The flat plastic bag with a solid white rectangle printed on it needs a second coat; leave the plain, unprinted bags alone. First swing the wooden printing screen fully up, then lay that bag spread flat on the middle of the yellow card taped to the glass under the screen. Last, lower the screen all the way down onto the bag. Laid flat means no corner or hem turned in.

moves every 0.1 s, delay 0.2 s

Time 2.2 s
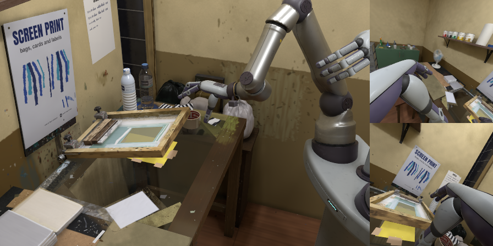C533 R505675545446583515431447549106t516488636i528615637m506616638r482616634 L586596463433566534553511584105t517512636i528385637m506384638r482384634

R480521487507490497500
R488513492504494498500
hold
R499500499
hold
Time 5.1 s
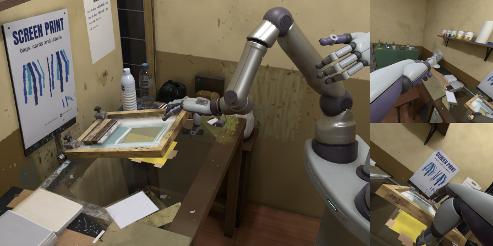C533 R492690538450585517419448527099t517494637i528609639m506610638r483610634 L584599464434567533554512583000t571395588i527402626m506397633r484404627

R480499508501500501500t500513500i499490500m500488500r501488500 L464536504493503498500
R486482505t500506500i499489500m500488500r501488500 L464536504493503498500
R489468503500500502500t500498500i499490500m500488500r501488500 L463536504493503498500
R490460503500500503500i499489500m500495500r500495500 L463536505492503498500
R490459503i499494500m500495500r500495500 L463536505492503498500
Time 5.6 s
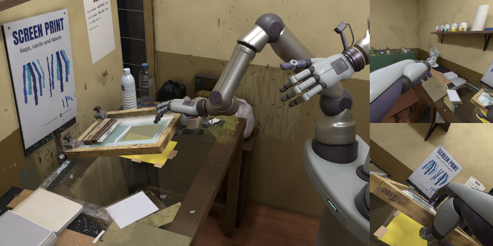C533 R480692543450585518420447527064t516510637i526591638m505589638r485589634 L564620466439574527560521577000t571395588i527402626m505397633r484404627

R488459504501500502500t500501500i500499500m500499500r500496500 L463536505493503498500
R486460504501500503500t500512500i500497499m500497499r500495500 L463537504493504498500
R484462505t501525498i499490497m500494498 L463536504492504498500
R482462506500499502500t502536495i499482496m500491497 L463536505492503498500
R480464507500499503500t502531494i499485496m500492497 L463536505493503498500
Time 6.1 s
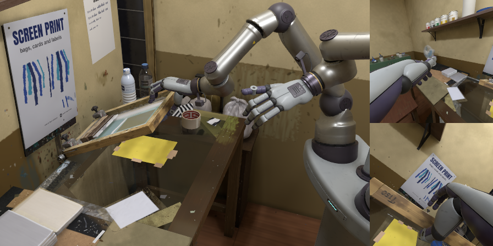C533 R473670545446582519422443526059t516506637i525582638m506581638r486579634 L544640468445581520566528569000t571395588i527402626m505397633r484404627

R478464507501500503500t502526493i499484496m500487498r500497500 L463536505493503498500
R477466507501500502500t499493502i501509502m500507503r500502500 L463536505492503498500
R476467507500500502500t499491502i501511502m500509503 L463536505492503498500
R475468508500500503500t499491502i501512502m500511502 L463536505493503499500
R474473508t500495501i500504500m500503500 L462537505493503499500
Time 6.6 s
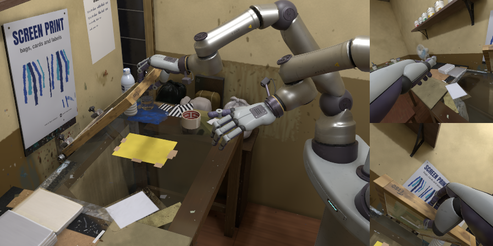C533 R462652549443580520424440525026t517529635i524571636m505572636r486577634 L525658470450585512572533561000t571395588i527402626m506397633r484404627

R479480506500499502500i500498500 L462537505493503498500
R485486505t501501500 L462537506492504498500
R490492503501500501500t501503500m500499500 L462537506492504498500
R493495502501500501500t501505499m500499500 L462536505493503499500
R496496501500500501500t501505499 L462536505493503499500
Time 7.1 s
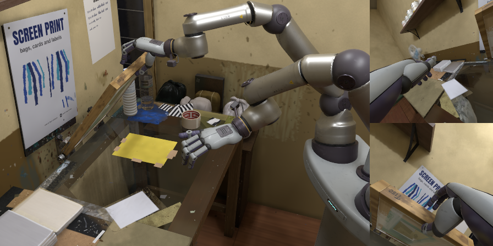C533 R450638553440578520426437525047t516518638i525581638m505581638r486580634 L505679472454589503577538552000t571395588i527402626m506397633r484404627

R499498501t501506499 L463536505493504498500
R504498499 L463537505492504498500
R509494497t500505499 L463536505492503499500
R514486496 L464535506493503499500
R516480495 L466533505494504499500
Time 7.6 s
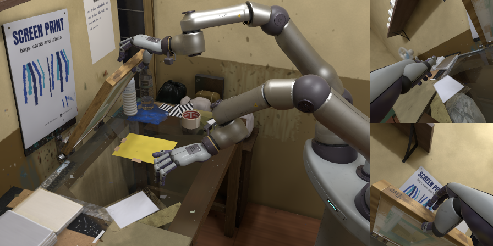C533 R448636554439577521427436524042t517521637i525580638m506580638r486580634 L485699474459591493582540541000t571395588i527402626m506397633r484404627

R515479495t500499500 L472526504495503500500
R511484496 L479519503496502500500
R506492498 L489510502
R502498499
hold
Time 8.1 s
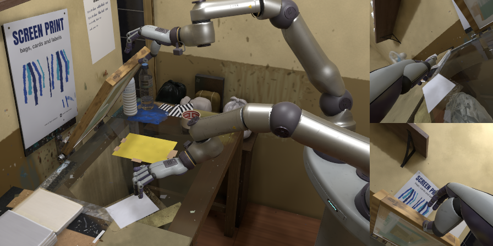C533 R455626551439577521427436524039t517524636i525580638m506580638r486580634 L468717476462591484586542531000t571395588i527402626m506397633r484404627

hold
hold
L500501500
L498506499
L497513498499500500500
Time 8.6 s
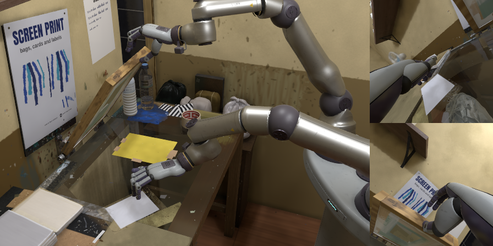C533 R456625551439577521427436524039t517524636i525580638m505580638r486580634 L467718477461591484585542530000t571395588i527402626m506397633r484404627

L497518498498499499500
L496519498
L497518498
L499515499
L499511500
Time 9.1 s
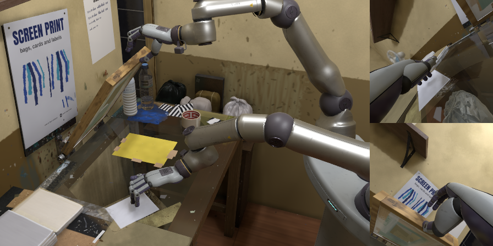C533 R456626551439577521427436524039t517524636i525580638m505580638r486580634 L465726475462591482586542530000t571395588i527402626m505397633r484404627

L499509500
L500507499
L501508499
L501507500m500502501
Lm500504501
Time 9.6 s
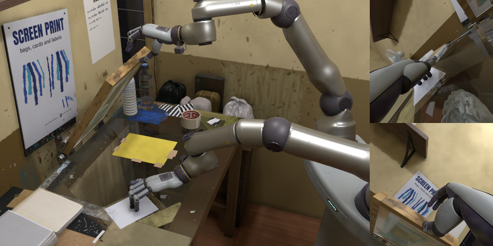C533 R456625551439577521427436524039t517524636i525580638m505580638r486580634 L464731475461590481585543530000t571395588i527402626m506395633r484404627

Lm500505501
L501506500500500498500m500506501
hold
Lm500507501
L502506500
L507505499501503498500m500508502
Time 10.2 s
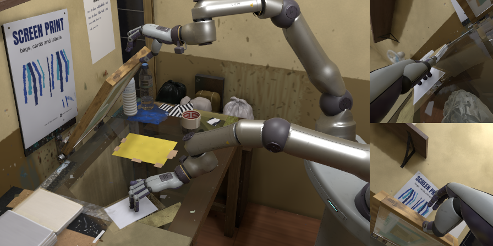C533 R456625551439577521427436524039t517524636i525580638m506580638r486580634 L464731475461590481585544530000t571395588i527402626m506394632r484404627

L514505499501507498500
L520505499501510498500m500510501
L523505499500512498500
L528505498500514498500m500511500
L531506498501516498500
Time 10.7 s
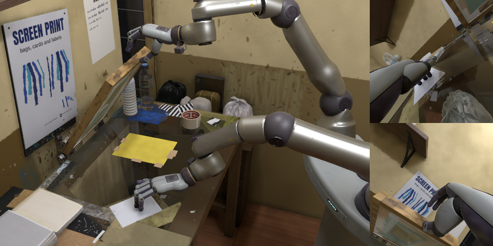C533 R456625551439577521427436524039t517524636i525580638m505580638r486580634 L470731475458590485588544520000t571395588i527402626m506395634r484404627

L532506497501516497500
L531506497500516497500m500509500
L531506497500517497500
L531506497500518497500
L530507497500517497500
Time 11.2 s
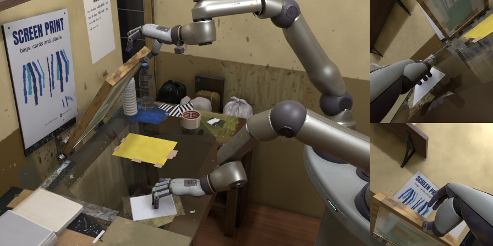C533 R456625551439577520427436524039t517524636i525580638m506580638r486580634 L483730475455589496589544496000t571395588i527402626m506397633r484404627

L530507497500517497500
L529506498500517497500
L527506498501517497500
L525506498501515497500
L522506498500513497500
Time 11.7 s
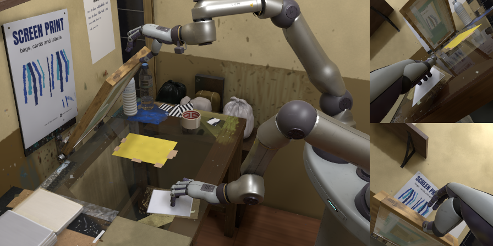C533 R456625551439577520427436524039t517524636i525580638m506580638r486580634 L500730474457589511582544464000t571395588i527402626m506397633r484404627

L518506498499511497500
L514506498500509497500
L509506500
L505506500
L503506500499501497500
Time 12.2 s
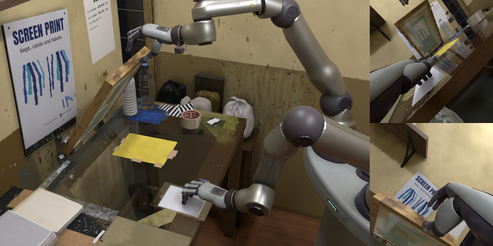C533 R456625551439577520427436524039t517524636i525580638m506580638r486580634 L509730473460589520574545449000t571395588i527402626m506397633r484404627

hold
hold
R506507494499499500500 L502502500
R513516488498499501500 L502497500
R520523482498499501500 L502490498501499498500
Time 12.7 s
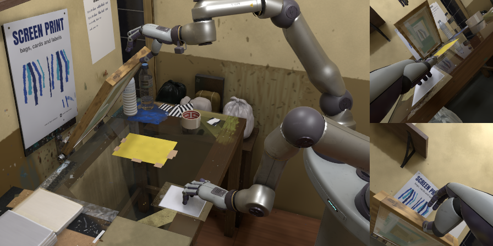C533 R456626551439577520427436524039t517524636i525580638m505580638r486580634 L509730473460589521573545449000t571395588i527402626m505397633r484404627

R524529478498499501500 L501485496503498499500
R528531476497499501500 L499480492506497501500m500496500
R529533474497499501500 L498479488510496503500m500493500
R529534473497499501500 L498478485513495503500m500493500
R528534474497498500500 L498479484514494503500
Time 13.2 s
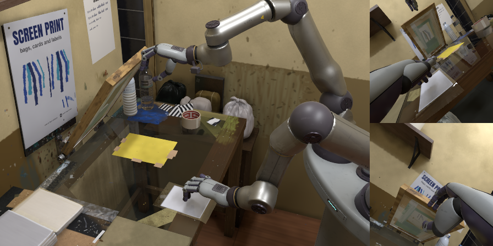C533 R469640539437576515428435526039t517524636i525580638m506580638r486580634 L509723471460588525575548454000t571395588i527402626m505403634r484404627

R529534474497498500500 L498479484514494504500
R529535474497499501500 L498482485513495504500
R529534474497499501500 L498485487511496503500
R529534474497498500500 L498488491508496503500
R528534474497498501500 L500494495504498502500
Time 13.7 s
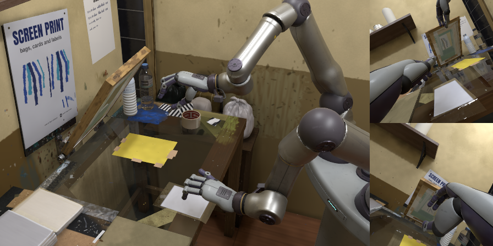C533 R483657526435575509429435527039t517524636i525580638m505580638r486580634 L508712464452578540575560474000t571395588i527402626m506398634r484404627

R528534474497499501500
R529534474497499501500
R528533475497498501500
R528534474497498500500
R528535474497498500500
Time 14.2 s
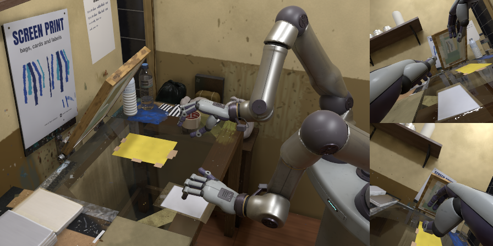C533 R500677509433574501429435529039t517524636i525580638m505580638r486580634 L508709462448573544574564481000t571395588i527402626m506398634r484404627

R525535478498499501500
R521537481498499501500
R516537486
R512535489
R509530492
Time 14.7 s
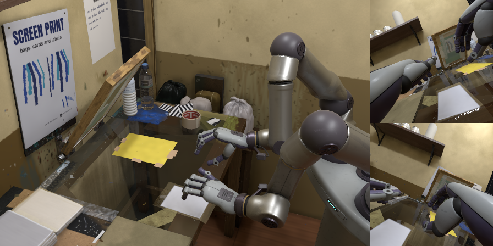C533 R514697497432573496429436530039t517524636i525580638m505580638r486580634 L508709462448573544574564481000t571395588i527402626m505398634r484404627

R506523495
R503512498
hold
hold
hold
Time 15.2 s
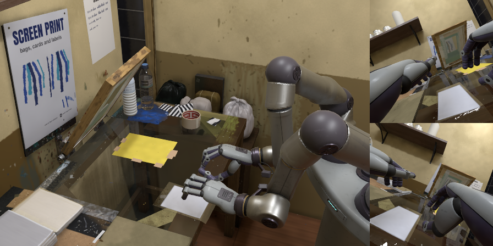C533 R517709494432573496429436530039t517524636i525580638m506580638r486580634 L508709462448573544574564481000t571395588i527402626m505398634r484404627

Lt502502501i500499501
Lt512523516i500495507m500512499r501506500
Lt507558536i501490511m500534493r502526497
Lt476587546i501483508m500551480r504549483
Lt438593532i501490505m500550469r504552470
Lt442564513m500529477r503538467
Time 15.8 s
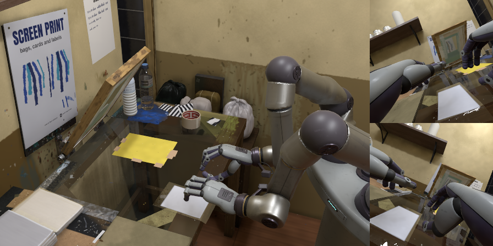C533 R517709494432573496429436530039t517524636i525580638m506580638r486580634 L508709462448573544574564481000t582417604i528396633m506412632r485412627

Lt469529501
Lt492513497m500506493r500506489
Lt494505498r500503495
Rt500498501i500502500m500499500
Rt500491502i501510502m500490496r500495498
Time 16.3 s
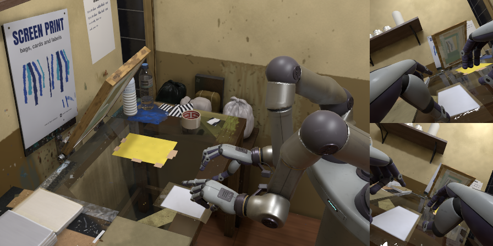C533 R517709494432573496429436530039t517524636i525580638m505580638r486580634 L508709462448573544574564481070t523510636i528386638m506462602r489468590

Rt500479502i502522502m500477487r502480492 Lt498500500m500500499
Rt500472500i502526500m500465473r503464476
Rt500474498i502524498m500471473r503460462
Rt500483497m500481476r502472465
hold
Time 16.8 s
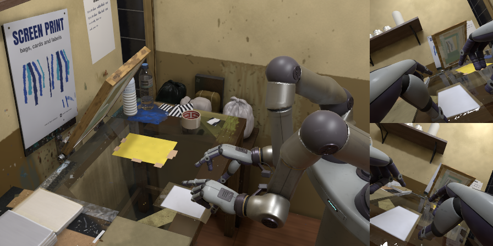C533 R517709494432573496429436530061t517499638i527604640m505550619r488551619 L508709462448573544574564481071t517512635i528386638m505464599r489470588

Rm500496492r500496490
Rm500498496
R501502497t500505501i499494501r500499498 L501502499t500493502i500505501
R503505493500501500500t500511501i499489500 L502505498501501500500t500487502i499511501
R505508487500503500500t500515501i499488500 L504508496501503500500t500487501i499513500
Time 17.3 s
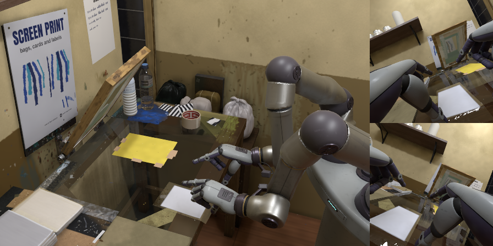C533 R517709494432573496429436530072t516487636i528614638m505537600r489531589 L508709462448573544574564481071t517513635i528386638m505464599r489470588

R506510482500504500500t500512500i499489500 L506510495500504500500i499510500
R507512480500504500500t500511500i499488500 L507512494500504500500i499510500
R508513480500504500500i500494500 L508513494500504500500t500501499i499511500
R507514482500503500500t500510500i499491500m500499498r500500498 L507514494500503500500t500513498i499510500
R505516486500502500500t500501500i500499500m500500499r500500501 L505515496500503500500t500508500i500499500
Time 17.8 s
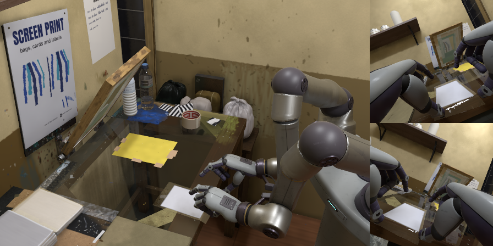C533 R520714485432573500431436534043t517506637i526595638m505536599r489531588 L511714459451573548573564477047t517497638i527404639m505464599r489470588

R503517491500502499500t500503500i500496500m500500501r500500501 L503516498t500489500i500505500m500501498r500500498
R502519496t500511499i499488499m500500499r500499499 L502517498t500499500i500502500m500499500r500499500
R501520499t500501500i500498500m500500501r500501500 L500517499t500497499m500500501
R499518501t500506499i499494499m500500499r500500499 L499517500t500497499i500503500r500500501
R497515501t500496500i501505500m500500501r500500501 L498514501t500492499
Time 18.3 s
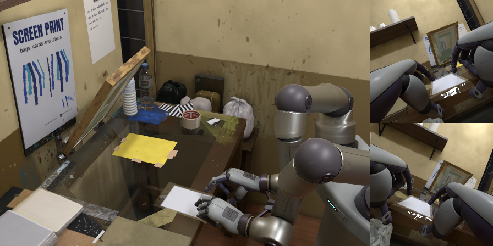C533 R522723480432573503432436537032t517514637i526588638m505536598r489530588 L513722458452573549572564474043t517498638i526411639m505464598r489469587

R495510502 L495509503t500491499
R493505503 L493505504t500490500
R491502504 L491502504t500497500i500504499m500500499
R491500504 L491500504t501485499i499517496m500501496r500501496
R492500504 L492500503t500499500i500499500m500500499r500499500
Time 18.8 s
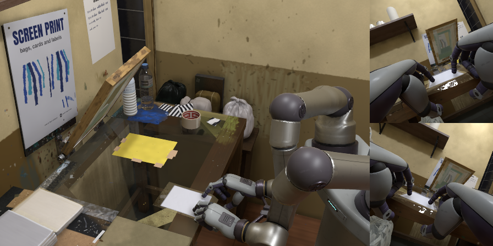C533 R520729481432573503432436537032t517514637i526588638m506536599r489530588 L511728459452573549572564474035t517491637i526414639m505464599r489469588

R495500502 L495500502t500497500r500500501
R498500501 Li501489502m500499502
Li501496500r500500501
Li500499500
hold
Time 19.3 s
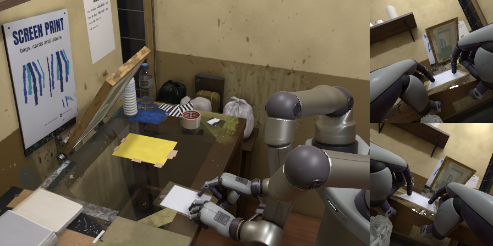C533 R517730482432573502432436537032t517514637i526589638m505536599r489530588 L507728460453573549572564475028t517484637i526415638m505464598r489469588

R500499499t500507500i500495500 L501498500t500493500i500506500
R500496498t500512500i499489500 L502496500t500488500i499512500
R500495499t500512500i499488500 L503495500t500497500i500503500
R500495500t500499500i500499500 L502495500t501486497i499514497m500501497r500501497
R500496500t500508499i499492499m500499498r500500498 L501495500t500489498i499510498m500502495r500502495
R500497499t500499500i500498500m500501500r500501500 L501496499t500489498i499510498m500502495
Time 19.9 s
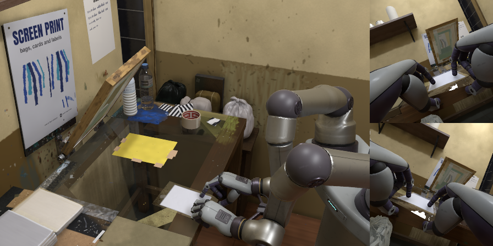C533 R517728482432573503432436537016t517525637i525578638m505536599r489530588 L508727460452573549572564475018t517477637i525421638m506463598r489469588

R501497499t500503500i500496500 L500497499t500496500i500501500m500502496r500501496
R502497499t500503500i500497500m500500501r500500501 Lt500496500m500501498
R502497499t501517496i499483495m500498496r500499496 L500498500i500500501
R502497499t500502500i500499500m500499500r500499500 Lt499502501i500495502m500498506r500498506
R503497499t500508498i499493498m500500498r500499498
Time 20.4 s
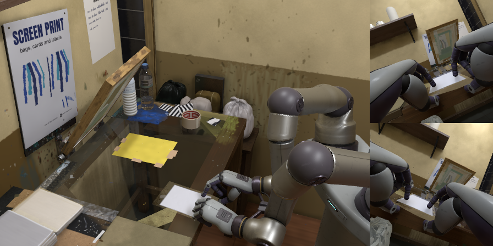C533 R518726481432573503432436537011t517528636i524573638m505536598r489531588 L509725460453573549572564474005t517470636i524431636m506466592r489471582

R502497499t499493502i501509503m500501502r500500502 Lm500498505
R501497500 L500500500
hold
R500500500 L500500500
hold
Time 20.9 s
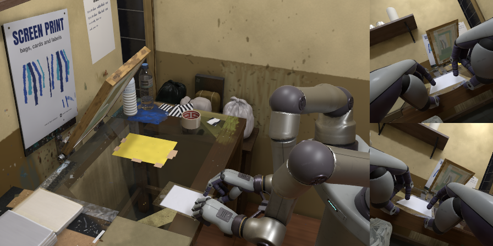C533 R519725481432573502432436537008t516530636i524573638m505536598r489530588 L509725460452573549572564475011t517473637i524426638m506464598r489469588

Lt499500499
R501500500t500506500i499494500 Lt500498500i500506500
R502500499t500505500 L501499500
R503500499t500505500i499494500 L503498499t500499500i499506500
R503499499t500504500i499494500 L503498498i499506500
R503499499t500504500i499494500 L502498498i499506500
R502499498t500504500i499494500 L502498499i499506500
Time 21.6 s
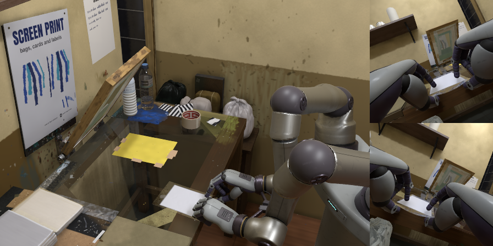C533 R519725481432573503432436537002t516534637i524568638m505536598r489530588 L510724460453573549572564475007t516471637i524432638m506464598r489469588

R502500499t500504500i499494500 L502499500i499506500
R502500499t500505500i499494500 L502499500i499506500
Rt500505500i499493499 Lt500497500i500503499
Rt500506499i500493498 Lt501491498i500506497m500501498r500501498
Rt500507499i500499499 Lt500494500i500502500m500499500r500501500
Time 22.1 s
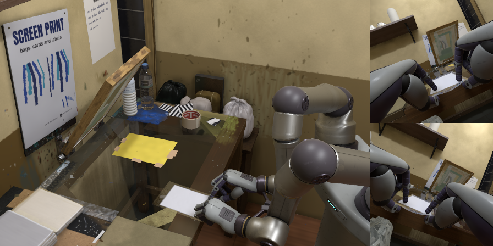C533 R521724480432573502432436537000t517538637i523558639m505537599r489530588 L511724459452573549572564475002t516471637i523442639m505464598r489469588

Ri500497499 Lt500495500i500502500m500500501r500500501
Rt499507499 Lt500498501i500502500r500499501
Rt499507499 Lt500496500i500503499
Rt499508499 Lt500495500
Lt500494500
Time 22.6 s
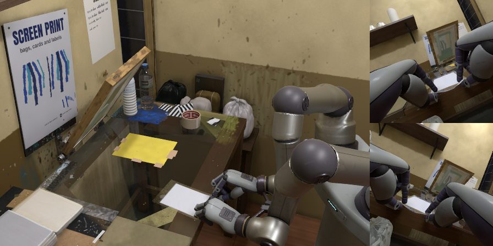C533 R521724480432573503432436537000t518540638i523555638m505537599r489530588 L511724459452573549572564475000t517464637i523446638m506464599r489470589

Rt499509499 Lt499494500
Ri500497499 Lt499493500m500500499
Rt500512496i499491497m500498497r500500498 Lt500494499i500501500
Rt500517494i499485494m500498495r500499495 Lt500489497i500506498m500502496r500501497
Rt501519493i499482493 Lm500502495r500502495
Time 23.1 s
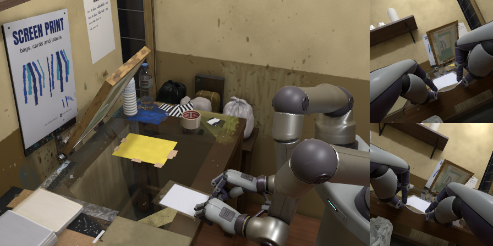C533 R521724480432573503432436537000t517542639i523556639m506538599r489530588 L511724459452573549572564475000t517461638i523446637m505463600r489469588

Rm500498495r500499495
Rm500498495r500499495 Lt500489497i500506498m500502495r500501495
Rm500498495r500499495 Lm500502495r500501495
Rm500498495r500499495 Lm500502495r500501495
Rm500498495r500499495 Lm500502495r500501495
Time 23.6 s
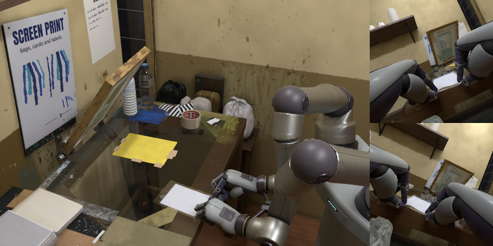C533 R521724480432573503432436537000t517542638i523554638m506536596r489529580 L511724459453573549572564474000t517461638i523447637m505464596r489471582

Rm500498495r500499495 Lm500502495r500501495
Rm500498495r500500495 Li500507497m500502495r500500496
Rm500498495r500500496 Lm500502495
Rm500498495 Lm500502495
Rm500498495 Lm500502495r500500501
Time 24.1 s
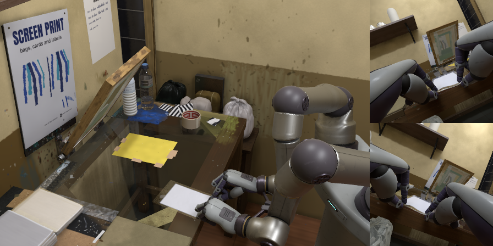C533 R521724480432573503432436537000t517542638i523554638m506535594r489528572 L511724459453573549572564474000t517460638i523447637m506465593r489472575

Rm500498495r500500499 Lm500502495r500500502
Rm500498495 Lt500489497m500501496r500500503
Rm500498495 Lm500501497
Rm500498495 Lm500500498
Lr500499501
Rm500499495 Lm500500499
Rm500499495
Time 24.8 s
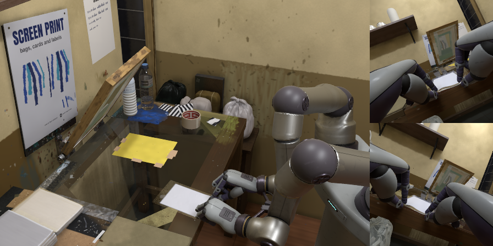C533 R521724480432573503432436537000t517542638i523554638m505534591r489528570 L511724459453573549572564474000t517460638i523447637m505466589r489472577

hold
Rm500499495 Lm500501499
Rm500499495
Rm500499495
Rm500499495
Rm500499495
Rm500499495
Rm500499495
Rm500499495
Rm500499495
Rm500499495
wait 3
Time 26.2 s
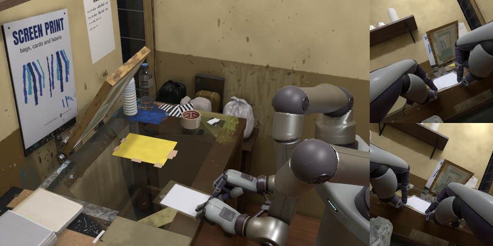C533 R521724480432573503432436537000t517542638i523554638m506532583r489528570 L511724459453573549572564474000t517460638i523447637m506466590r489471578

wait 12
R499495500 L499495500
R498489501 L498490501
R497485501 L496486502
R495483502 L495483503
R493478503 L494478503t500488497i499508497m500501497r500500499
R491473504 L492473504t500490497i500507497m500501495r500501497
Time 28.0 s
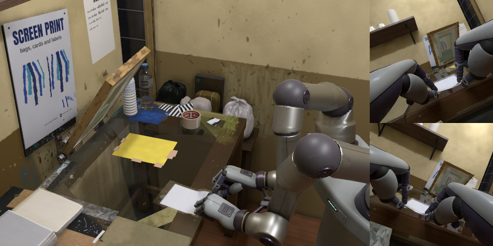C533 R520719480432573502432436537000t515542638i522553637m506532582r489528570 L510719460452573549572564474000t517460638i523447637m506466589r489471578

R490469505 L490469506r500501496
R488466507 L487465508t500490497i499508497m500501495
R485463509 L485463510t500491497i499508497
R483464512 L483463513
R482465516500499501500 L482463516501499500500
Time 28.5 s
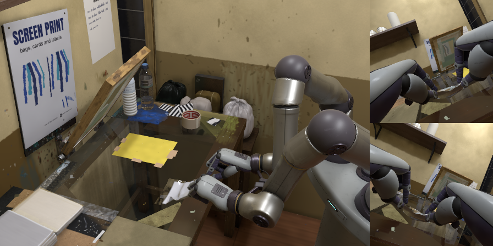C533 R515705483432573502432436537000t515542638i522552637m505532582r489528570 L505704462453573549572564474000t516458638i523446638m506467587r489472574

R481466520500499502500 L481465520501498501500m500501497
R480470524500499502500 L481470524501498502500
R479474529500498502500 L481474528501498502500
R479479534500498503500 L481479533502498502500
R478484537500498504500 L481484537502497503500
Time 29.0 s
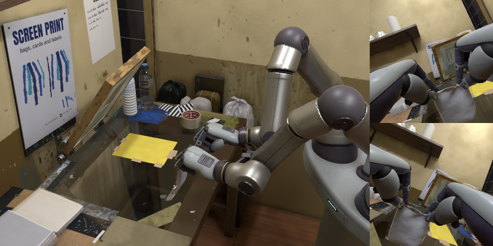C533 R503685494431572501433435535000t515542638i522552637m505532582r489528570 L494684474451572549572566477000t516460638i523447637m505467586r489472574

R478489540499497504500 L480489540502497503500
R478492543499497504500 L480492542503497503500t501488497i499508497r500500499
R477496545500497505500 L480496543503497504500t502487496i499509496m500501495r500500498
R477498546500498505500 L481498545503497504500t502486496i499510496r500500497
R477500547500498505500 L480500546503497504500t502485495i499512495
